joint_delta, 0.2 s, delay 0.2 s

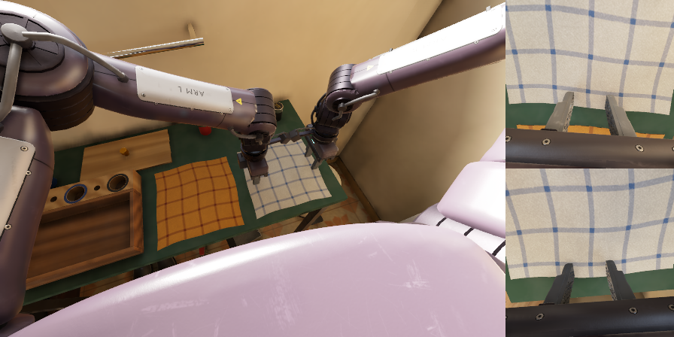R joints -48 135 18 117 -44 10 57, 410 -307 35, -1 0 -100, 100 1 -1, 41. L joints 107 -13 -122 86 -56 19 100, 409 -107 36, 0 0 -100, -100 0 0, 41. Torso joints 668. Base. Camera 121 -21 582, 49 -14 -86, -27 -96 0

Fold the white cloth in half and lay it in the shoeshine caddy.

R456506503483525478498500 L443504513474471453474500 B500500500
